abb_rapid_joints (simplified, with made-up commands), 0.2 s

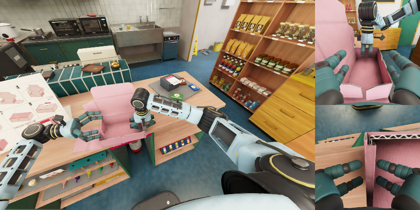R joints 56 23 -62 97 57 -101 -23, 476 -65 877, 7 2 -100, 10 99 3, 24, tips 19 -17 109, 19 23 110, -19 24 109, -19 -16 109. L joints 29 41 -27 81 133 -81 2, 484 138 982, -8 -99 -7, -100 8 -4, 86, tips 19 51 132, 19 -51 131, -19 -51 131, -19 52 131. Torso joints 684. Base. Head -20 45. Camera 131 -26 1386, 66 -24 -71, -34 -94 0
T_ROB_R: MoveAbsJ [56.2,23.3,-62.4,96.5,56.7,-101.1,-23.3], v10, fine, tool0;
T_ROB_R: g_MoveTo 23.7;
T_ROB_R: Set_thumb [18.6,-16.6,108.8];
T_ROB_R: Set_index [18.6,23.3,109.7];
T_ROB_R: Set_middle [-18.6,23.7,109.5];
T_ROB_R: Set_ring [-18.6,-16.0,108.7];
T_ROB_L: MoveAbsJ [29.3,41.4,-27.3,80.8,133.1,-81.2,1.8], v10, fine, tool0;
T_ROB_L: g_MoveTo 86.1;
T_ROB_L: Set_thumb [18.8,51.1,131.5];
T_ROB_L: Set_index [18.6,-51.2,130.8];
T_ROB_L: Set_middle [-18.6,-50.6,131.3];
T_ROB_L: Set_ring [-18.6,52.3,130.8];
Set_torso [683.8];
Set_base [0.0,0.0,0.0];
Set_head [-19.7,45.0];

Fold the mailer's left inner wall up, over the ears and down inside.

T_ROB_R: MoveAbsJ [57.0,24.4,-66.4,104.3,47.8,-101.7,-17.4], v200, fine, tool0;
T_ROB_R: g_MoveTo 17.0;
T_ROB_R: Set_thumb [18.6,-16.7,108.4];
T_ROB_R: Set_index [18.6,16.4,108.8];
T_ROB_R: Set_middle [-18.6,16.9,108.8];
T_ROB_R: Set_ring [-18.6,-15.8,108.6];
T_ROB_L: MoveAbsJ [24.8,48.4,-21.5,86.3,135.1,-84.2,-5.8], v200, fine, tool0;
T_ROB_L: g_MoveTo 86.2;
T_ROB_L: Set_thumb [18.8,51.3,131.5];
T_ROB_L: Set_index [18.6,-51.1,130.7];
T_ROB_L: Set_middle [-18.6,-50.5,131.2];
T_ROB_L: Set_ring [-18.6,51.8,130.8];
Set_base [0.0,-0.2,0.0];
